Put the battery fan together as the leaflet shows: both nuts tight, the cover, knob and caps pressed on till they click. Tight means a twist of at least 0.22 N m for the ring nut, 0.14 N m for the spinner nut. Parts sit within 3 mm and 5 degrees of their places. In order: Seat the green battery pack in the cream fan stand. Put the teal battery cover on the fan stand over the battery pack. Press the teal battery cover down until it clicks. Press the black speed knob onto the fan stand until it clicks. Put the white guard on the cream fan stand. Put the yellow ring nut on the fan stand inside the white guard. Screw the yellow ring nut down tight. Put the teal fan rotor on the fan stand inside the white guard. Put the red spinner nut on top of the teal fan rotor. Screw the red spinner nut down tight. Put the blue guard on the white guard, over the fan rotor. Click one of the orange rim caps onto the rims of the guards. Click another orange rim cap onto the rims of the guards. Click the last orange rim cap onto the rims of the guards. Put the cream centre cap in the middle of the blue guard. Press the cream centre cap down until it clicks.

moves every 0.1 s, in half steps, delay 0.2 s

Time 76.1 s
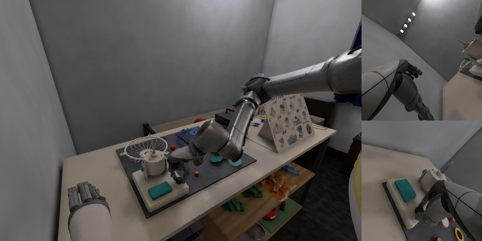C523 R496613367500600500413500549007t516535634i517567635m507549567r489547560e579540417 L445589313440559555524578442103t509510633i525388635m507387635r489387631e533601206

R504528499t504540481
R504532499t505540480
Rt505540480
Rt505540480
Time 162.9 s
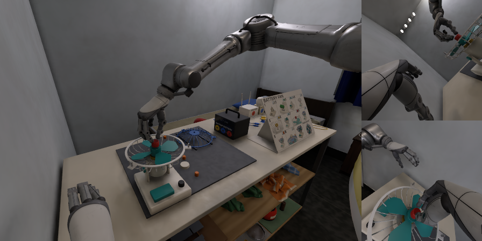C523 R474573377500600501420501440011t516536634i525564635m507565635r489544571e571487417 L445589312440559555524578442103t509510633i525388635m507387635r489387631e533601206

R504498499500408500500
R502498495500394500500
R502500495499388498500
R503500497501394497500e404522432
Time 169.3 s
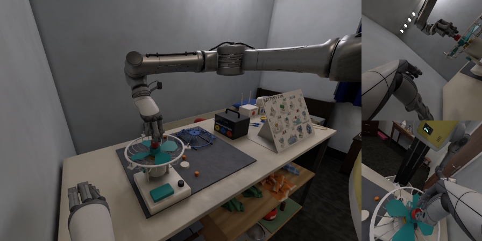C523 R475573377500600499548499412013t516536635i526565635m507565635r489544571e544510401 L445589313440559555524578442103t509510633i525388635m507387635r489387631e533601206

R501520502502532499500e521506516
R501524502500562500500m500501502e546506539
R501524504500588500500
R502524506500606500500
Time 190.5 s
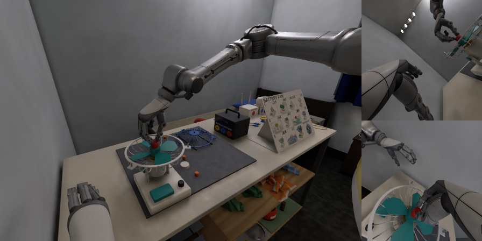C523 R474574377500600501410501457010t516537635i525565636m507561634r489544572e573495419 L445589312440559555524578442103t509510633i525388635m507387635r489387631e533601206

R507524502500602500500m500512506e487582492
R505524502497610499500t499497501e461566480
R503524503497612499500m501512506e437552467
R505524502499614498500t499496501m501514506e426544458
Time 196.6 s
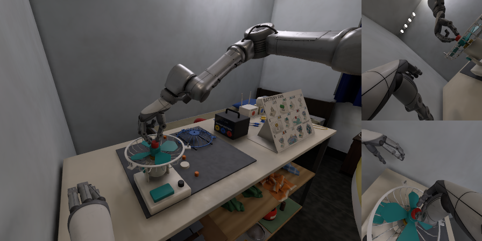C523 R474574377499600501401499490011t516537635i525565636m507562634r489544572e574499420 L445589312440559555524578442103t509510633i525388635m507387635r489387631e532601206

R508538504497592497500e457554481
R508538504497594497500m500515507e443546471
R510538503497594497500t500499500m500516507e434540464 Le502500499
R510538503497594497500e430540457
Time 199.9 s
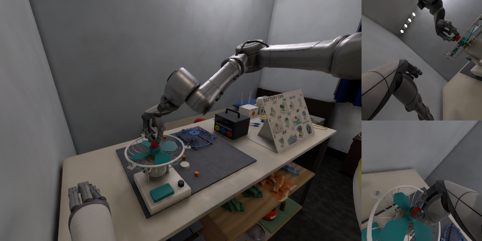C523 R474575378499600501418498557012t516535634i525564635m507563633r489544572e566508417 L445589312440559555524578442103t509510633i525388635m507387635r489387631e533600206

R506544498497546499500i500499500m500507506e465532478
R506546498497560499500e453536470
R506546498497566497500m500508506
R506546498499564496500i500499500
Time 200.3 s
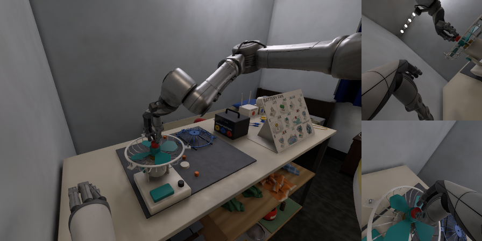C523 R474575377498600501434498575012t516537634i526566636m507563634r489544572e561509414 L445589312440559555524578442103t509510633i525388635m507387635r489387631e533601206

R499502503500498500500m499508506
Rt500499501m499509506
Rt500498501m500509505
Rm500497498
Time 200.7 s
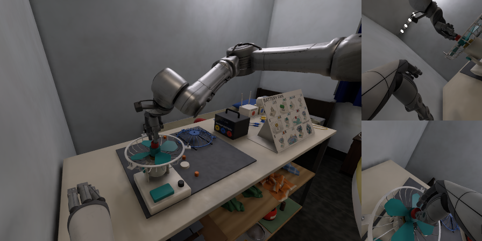C523 R474574378499600501447498585015t516536635i525565635m506570639r489544572e557510411 L445589313441559555524578442103t509510633i525388635m507387635r489387631e533601206

Rm500494496
Rt500499500
R503506501499500498500t500498500
hold
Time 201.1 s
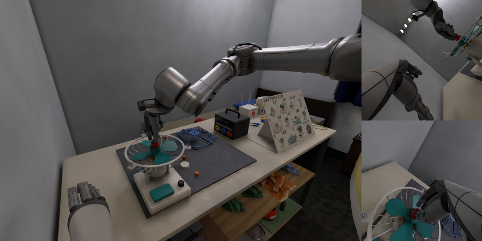C523 R474574378498600501447499585012t516537635i525565635m506566636r489544572e557510412 L445589312440559555524578442103t509510633i525388635m507387635r489387631e533601206

R504506499501484497500e506494504
R507506495501462497500t500498500m500499499
R507506495500450500500
R506504498499446503500
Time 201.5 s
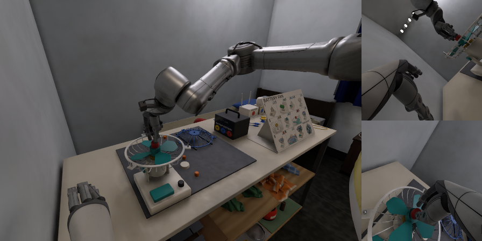C523 R474575377501600500436500577012t516537634i525565635m506566636r489544572e559509413 L445589312440559555524578442103t509510633i525388635m507387635r489387631e533601206

R504506501501462502500e529498517
R504510501500482500500t499497501m501499500 Le499500503
R503518501
R503526501t499496501
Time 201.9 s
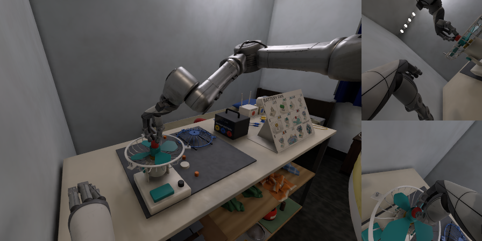C523 R474575377500600501418499558012t516537634i526565635m506566635r489544572e565508416 L445589313440559555524578442103t509510633i525388635m507387635r489387631e533602205

R504538501t499496501
R504550501
R503554501
Rt499494502m499497499
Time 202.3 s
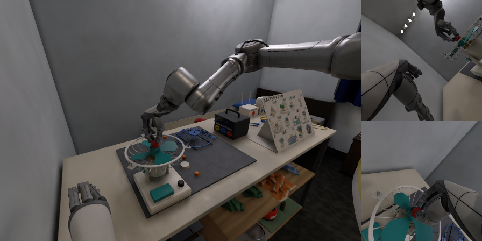C523 R474575377499600501418499557012t517538633i526566636m507567636r489544572e565508416 L446588312440559555524578442103t509510633i525388635m507387635r489387631e533601206

Rt499494503
hold
Rt499493504m500496499
R503550503499512498500
R503548503500524500500t498492504
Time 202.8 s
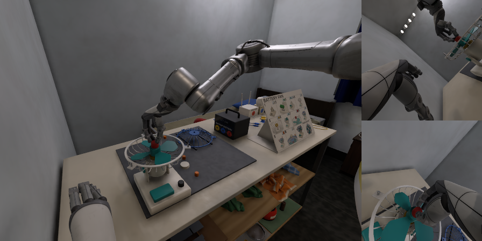C523 R474575377499600500418499557012t517538633i526566636m507567636r489544572e565508416 L446589312440559555524578442103t509510633i525388635m507387635r489387631e533601206

R503546501500542500500t498491503i500498499
R503548501499556498500t498490503
R500548500501564497500i500499500m500496498e447540464
R501548497501566497500e446540460
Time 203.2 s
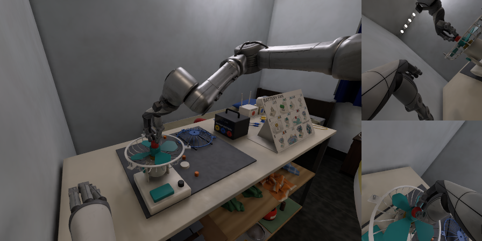C523 R475575377499600500428499569010t517539634i526565635m507566636r489544572e562510415 L446589312440559555524578442103t509510633i525388635m507387635r489387631e533601206

R499548498502558499500t498488503e453536463
R499548498501548497500i500502501
R501548497501532497500t498488502
Rt498487502i500504501
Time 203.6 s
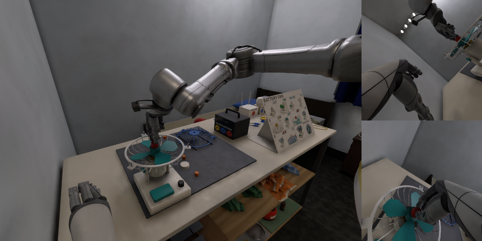C523 R475575377499600500467500595008t517539634i526562634m507565635r489544572e552513408 L446589312440559555524578442103t509510633i525388635m507387635r489387631e533601206

hold
Rt498487503i500505502
Rt497485503i500508502m500499499
R502540499t497482503i500511503m500502500
R502528499t497480503i500512503m500502500e494496496
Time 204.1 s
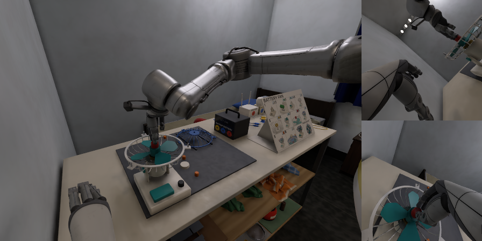C523 R475575377498600500476499597009t517538634i525562634m507565635r489544572e551514407 L445589312440559555524578442103t509510633i525388635m507387635r489387631e533601206

R503516501t496480502i501513502m500503500e495476498
R504502501t496480502e495476498
R506476498t497481502i500498499e497468499
R506446498t499495500i500495499e500436500
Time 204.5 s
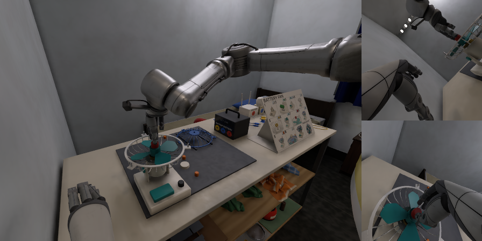C523 R474575378500600500477500597022t516533634i525574637m507568635r489544572e550511406 L445589313440559555524578442103t509510633i525388635m507387635r489387631e533601206

R512444509t502510499i500495499e508436506
R517468524t502513499e520468514
R526502550498500501500t502510499e537498527
R536530572499500503500t501505499e556512540
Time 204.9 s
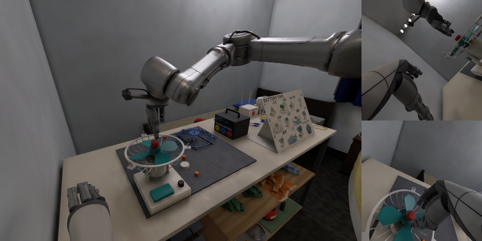C523 R476566380500600501477499597026t515527635i525570635m507569635r489544572e552499408 L445588312440559555524578442103t509510633i525388635m507387635r489387631e533601206

R544540588499498504500
R549544591t500501500
R549544591499498504500
R547546592
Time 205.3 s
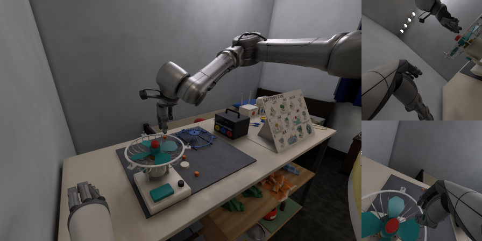C523 R483572395498600500476500597021t515532634i525570635m507569635r489544572e562501415 L445589313441559555524578442103t509510633i525388635m507387635r489387631e533601205

R548546593
R548546593501498504500
R548546593
R548544593499498504500
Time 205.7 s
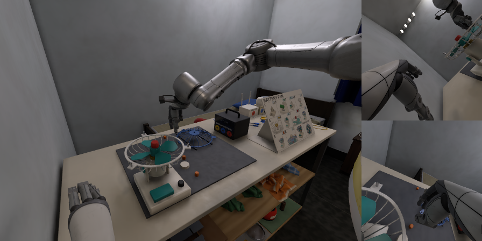C523 R492582415497600499475500597021t515532634i525570635m507569635r489544572e579507422 L445589313441559555524578442103t509510633i525388635m507387635r489387631e533601205

R547544592e562516512
R547544592499498504500e552514509
R545546592e549516506
R545544592501498504500e544518504
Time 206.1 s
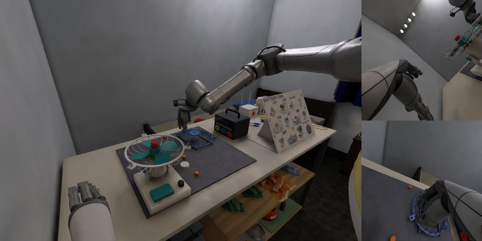C523 R502592435494600498473500596021t515532634i525570635m507569635r489544572e594511426 L445589313440559555524578442103t509510633i525388635m507387635r489387631e533601205

R546544590501498504500
R546542588499498504500
R537536574499500504500
R525524553501500504500
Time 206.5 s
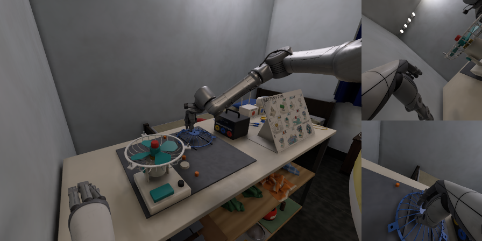C523 R513603457492600498472500596021t515532634i525570635m507569635r489544572e606516427 L445589313440559555524578442103t509510633i525388635m507387635r489387631e533601206

R514512529
hold
hold
hold
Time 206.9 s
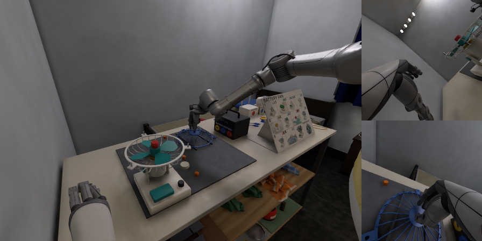C523 R516607465491600498471499596021t515532634i525570635m507569635r489544572e608518427 L445589313440559555524578442103t509510633i525388635m507387635r489387631e533601206

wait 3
R499498496
R496498495
hold
hold
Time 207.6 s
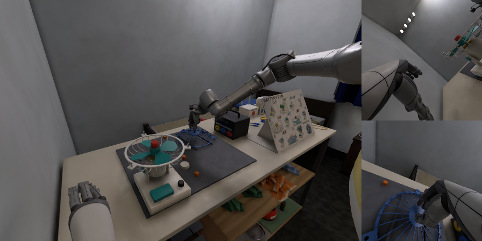C523 R516607465491600498472499596021t515532634i525570635m507569635r489544572e608518427 L445589313440559555524578442103t509510633i525388635m507387635r489387631e533601206

hold
Rt500499500i500503500m500501500
Rt497484502i501521500m500511501r500500504
Rt493458498i501547493m500536498r498509527
Rt492443488i500557483m500554489r497547548
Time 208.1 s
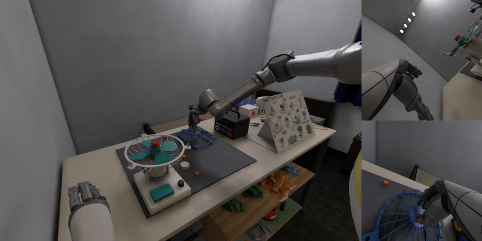C523 R516607465491600498472499596022t515532634i525570635m507569635r489544572e608518427 L445589313440559555524578442103t509510633i525388635m507387635r489387631e533601206

Rt494450481i498544481m499557478r498587534
Rt497470483i498527483r500584506
Rm500517487r503550487
Rt498483489m500505495r502518490
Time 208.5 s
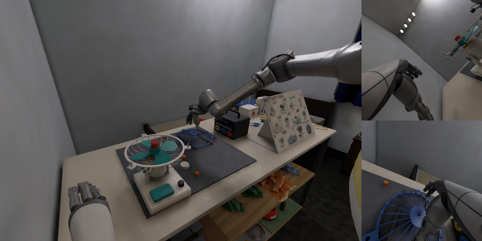C523 R516607465491600498472499596103t507477626i525634618m507633620r486611622e608518427 L445589313440559555524578442103t509510633i525388635m507387635r489387631e533601206

Rr502506496
hold
Rt500497496r500501499
hold
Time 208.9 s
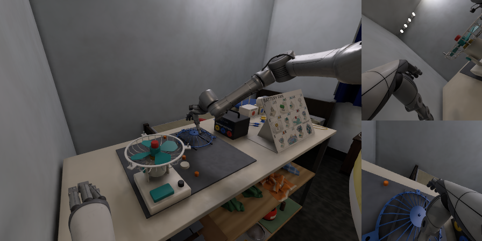C523 R516607465491600498472499596103t506462617i525643612m506642612r489642609e608518427 L445589313440559555524578442103t509510633i525388635m507387635r489387631e533601206

R501500497i500497502m500498502r500498502
R502512495t500504502i500494506m500495506r500495506e496504499
R502524493t501508505i500491509m500492509r500492508e493512498
R502528493t500505505i500495505m500495505r500495505e492518496
R502524495t500504504i500495504m500494504r500495505
R502524495t500502502i500497502m500497501
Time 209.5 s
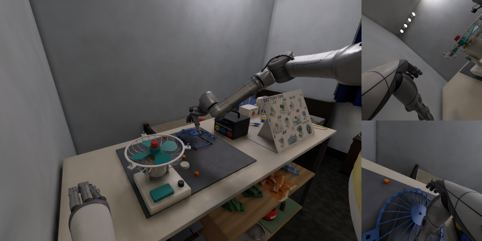C523 R516611464491600498472499596103t506466618i524635619m506636620r489636615e607520427 L445589313440559555524578442103t509510633i525388635m507387635r489387631e533601206

R501524497t500506502i500495503m500497501
R499520498t500501502i500499500m500501500
R499516498t500503502i500499501m500500501r500495503
Rt500498500r500497502
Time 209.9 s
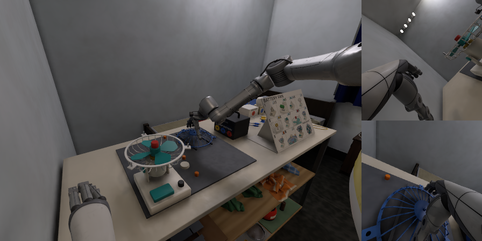C523 R516616464491600498471499596103t507471622i524630622m506632621r489633619e606524426 L445589313440559555524578442103t509510633i525388635m507387635r489387631e533601206

R502500499t500503502i500496504m500495504r500494504
R500496500t501507503i500492506m500492506r501493505
R501496502t501510504i500490507m500490507r501490507
Rt501509504i500489507m500490507r500489507
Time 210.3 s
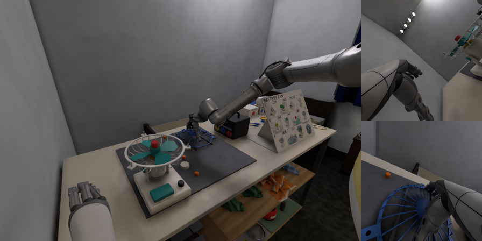C523 R516618464491600498472499596103t507471624i525630624m506631623r488629621e606525426 L445589313440559555524578442103t509510633i525388635m507387635r489387631e533601206

R501496502t501505503i500489507m500489507r500495503
Rt501504501i500493504m500495503r500494503
R499498498t501505502i500493503m500494503r499494502
Rt501507504i501492503m500494502
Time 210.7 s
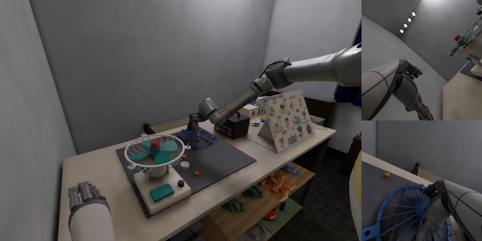C523 R516618465491600498471499596103t508481629i525618632m507619632r489618629e606525426 L445589313440559555524578442103t509510633i525388635m507387635r489387631e533601206

Rt501509504i501493502r499495501
Rm499495500
Ri501497501m499500500
Rt501511504m499500501r499497501
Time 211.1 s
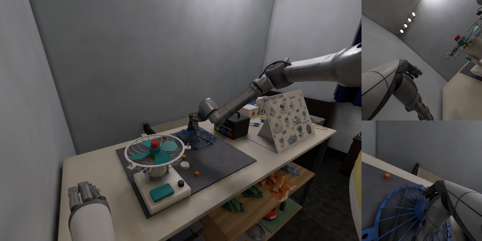C523 R516617465491600498472499596103t508481630i524613635m507612635r489614630e606525426 L445589313440559555524578442103t509510633i525388635m507387635r489387631e533601206

Rt501516505i501496501m499498501
Rt501519505i501494502m499496500
R501488497t501518505
R501468497t500516504
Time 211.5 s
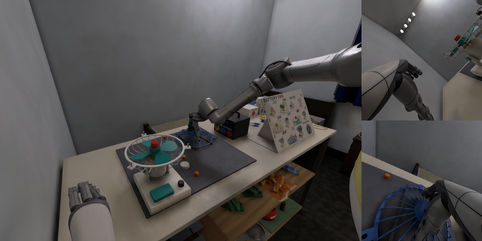C523 R516617465491600498471499596103t508485631i523610635m507611636r490612631e606525426 L445589313440559555524578442103t509510633i525388635m507387635r489387631e533601206

R500456500t500514503
R502456499t500514503e504472505
R501468497t500514503e497478503
Rt500515504i502492502m499495501
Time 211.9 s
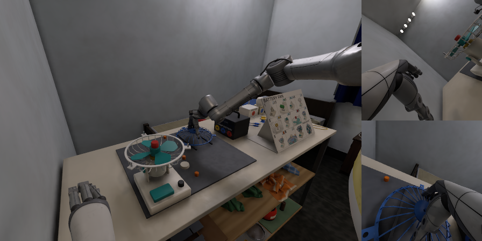C523 R516611465491600498472499596103t509489633i523610635m507610635r490613631e607520427 L445589313440559555524578442103t509510633i525388635m507387635r489387631e533601206

Rt500515504
Rt500515503
Rt500515503
R501476496t500515504
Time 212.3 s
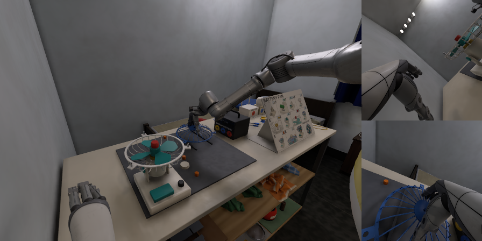C523 R516609465491600498472499596103t509489633i523609636m507609636r490613631e607519427 L445589313440559555524578442103t509510633i525388635m507387635r489387631e534600206

R501446497t500515504
R501418496t500514504
R497400492t500514503e512440504 Le497502503
R490396478t500513503e504436501
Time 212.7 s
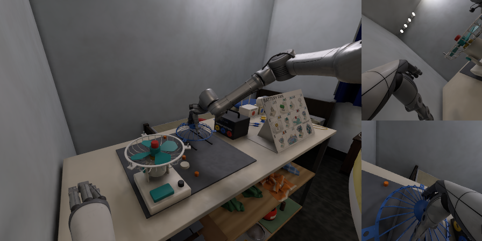C523 R516604465491600498471499596102t509490633i522609636m507608636r490613631e609516427 L445589313440559555524578442103t509510633i525388635m507387635r489387631e534600206

R482400462t500513503
R474412444t500513503
R465428425t500514503
R459448413t500514503e463478498
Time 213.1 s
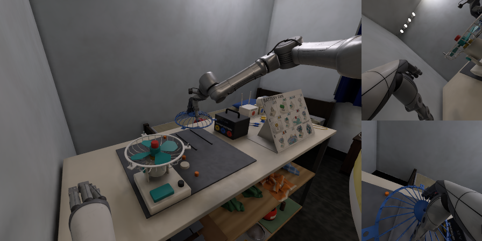C523 R513581459490600499472499596102t509490633i522609636m507608636r490613631e611502428 L445589313440559555524578442103t509510633i525388635m507387635r489387631e534601206

R453464404t500514503e450482496
R453474402497498499500t500513503
R455478401t500513503
R455478401t500513503
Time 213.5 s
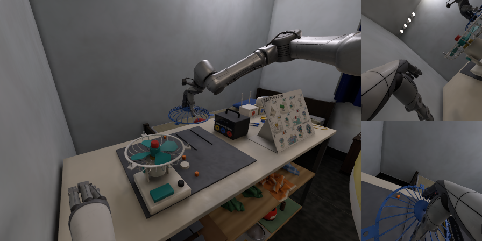C523 R506572444490600499472499596101t509491633i522609636m507608636r490613631e605498427 L445589313440559555524578442103t509510633i525388635m507387635r489387631e534601206

R452480400t500514503e428496487
R452480400t500514503e424492484
R455478401t500514503e423492480
R455478401t500513503e422494477
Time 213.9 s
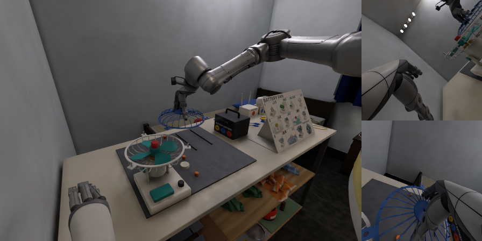C523 R494568420491600498471500596101t509491633i522609636m507608636r490613631e588497425 L445589313440559555524578442103t509510633i525388635m507387635r489387631e533601206

R455480403t500513503e417496470
R455478403500498500500t500513503e421498468
R455478403t500514503e422494464
R457484407t500514503e422494460
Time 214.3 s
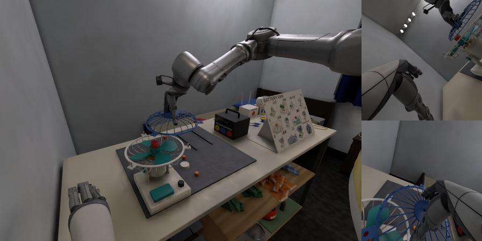C523 R486564402491600498471500596102t509490633i522609636m507608636r490613631e575496421 L445589313440559555524578442103t509510633i525388635m507387635r489387631e533601206

R462492416t500514503
R470508434t500513503 L502498499
R480530454t500513503
R491542474t500513503
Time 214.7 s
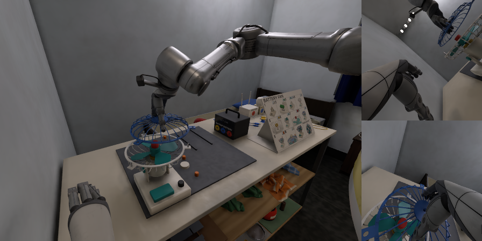C523 R476561383491600498471499596101t509491633i522609636m507608636r490613631e559496412 L445589313440559555524578442103t509510633i525388635m507387635r489387631e534601206

R498542488498498501500t500514503
R501528497t500514503
R504512501500500500500t500513503
R504500499t500513503
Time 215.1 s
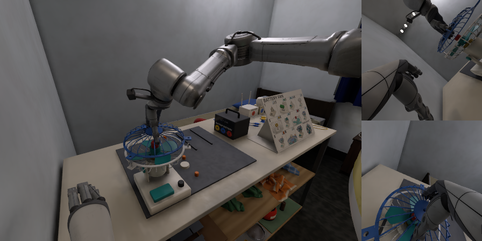C523 R473570376491600497470500595101t509491633i522609636m507608636r490613631e553503408 L445589313440559555524578442103t509510633i525388635m507387635r489387631e533601206

Rt500513503
Rt500514503
Rt500514503
R503498501t500514503
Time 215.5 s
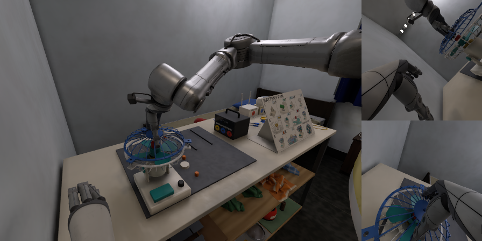C523 R473571376491600497470500595102t509490633i522609636m507608636r490613631e553503408 L445589313440559555524578442103t509510633i525388635m507387635r489387631e533601206

R505498502t500513503
R505498502t500513503
Rt500513503
Rt500514503
Rt500514503
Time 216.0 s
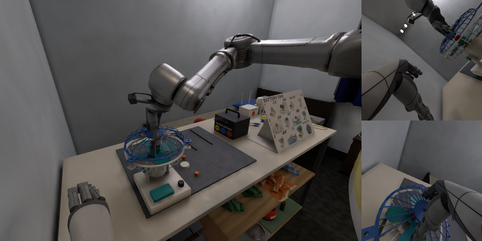C523 R473571376491600497470500595102t509490633i522609636m507608636r490613631e553503409 L445589313440559555524578442103t509510633i525388635m507387635r489387631e533601206

Rt500514503
R500500500t500513503e497494497
R498506501498500501500t500513503
R500508500t500513503
R503510501t500514503
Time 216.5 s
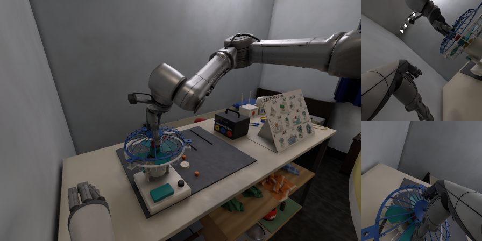C523 R473571376491600497470500595102t509490633i522609636m507608636r490613631e553502408 L445589313440559555524578442103t509510633i525388635m507387635r489387631e533602206

R504514499t500514503
R504516499t500513503
R502514499t500513503
R502512499t500513503
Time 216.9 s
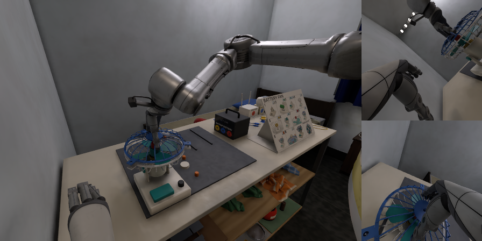C523 R473574376491600496470501595101t509491633i522609636m507608636r490613631e553504408 L445589313440559555524578442103t509510633i525388635m507387635r489387631e533601206

R502506499t500514503
Rt500514503
Rt500514503
Rt500513503
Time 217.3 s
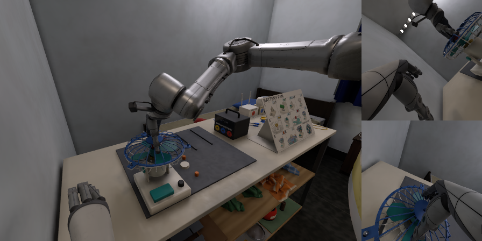C523 R473577376491600496470501595102t509490633i522609636m507608636r490613631e552506408 L445589313440559555524578442103t509510633i525388635m507387635r489387631e533601206

R504500501t500512503i502494501m499498500r499498500
R504502499t499502500i502504498m499506496r499505497
Rt498487493i502517491m499519490r499515491
R503504497t498479487i502520488m499522487r499519488
R503504497t498478486i502522486m500517490r499513491
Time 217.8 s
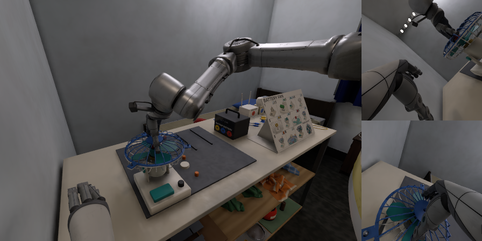C523 R473577376491600496470501595103t509490633i522609635m507609635r490614630e552506408 L445589313440559555524578442103t509510633i525388635m507387635r489387631e533601206

R505504496t498482487i501516488m500510493r500509493
R505502496t499489490i500511490m500505497r501508494
Rt499493494m500502499r501507495
R504496499t500499498i499500500r501503498
